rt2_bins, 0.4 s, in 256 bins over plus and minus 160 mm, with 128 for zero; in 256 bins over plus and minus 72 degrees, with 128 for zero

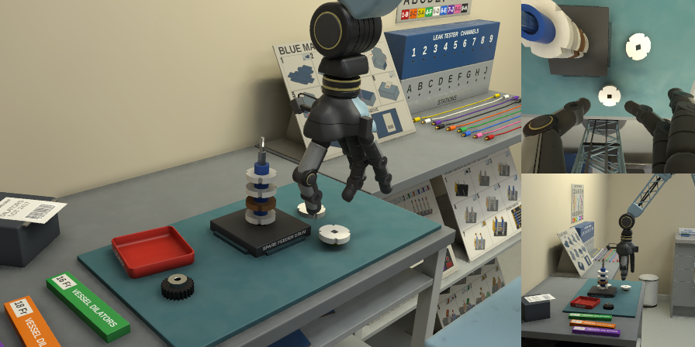R 533 -31 103, 1 0 -100, -1 -100 0, 59, tips 0 -43 175, 30 106 171, 0 39 178, -30 105 171. Camera -60 639 505, 70 -60 -38, -65 -76 2

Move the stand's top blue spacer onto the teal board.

0 173 158 166 128 128 128 155 128 128 128 128 134 123 128 128 128 128 135 122
